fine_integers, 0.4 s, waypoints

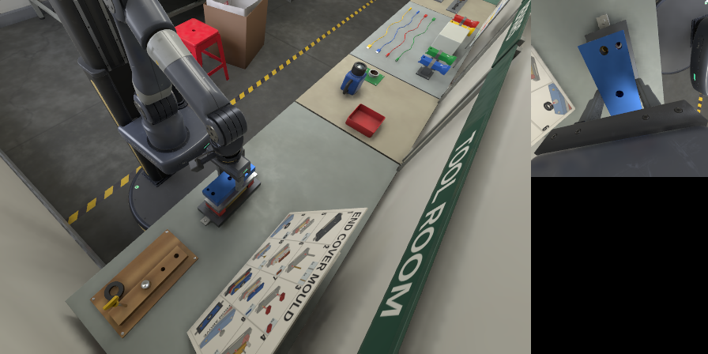R 449 -58 109, 0 0 -100, -100 1 0, 58. Base. Camera 711 -314 721, -26 46 -85, 78 62 9
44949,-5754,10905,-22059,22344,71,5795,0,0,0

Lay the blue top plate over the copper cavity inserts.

44960,-5776,10016,-22056,22346,71,4792,2,-16,3
